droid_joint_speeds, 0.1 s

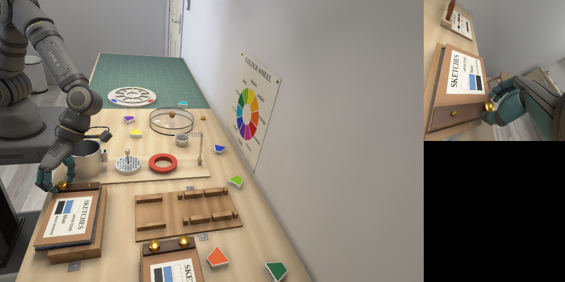R joints 21 19 -27 110 -34 58 110, 256 -349 877, 0 0 -100, -73 -68 0, 30, tips 12 18 104, 20 60 105, 5 61 105. Torso joints 468. Base. Camera 437 -879 1350, 29 79 -54, 95 -27 13

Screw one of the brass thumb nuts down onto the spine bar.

[0.24, -0.56, -0.11, 0.64, -0.54, -1.36, -1.41, 0.62, 0.000, 0.000, 0.000, 0.000, 0.000, 0.000, 0.000, 0.000, 0.000, 0.000, 0.000, 0.000, 0.00]
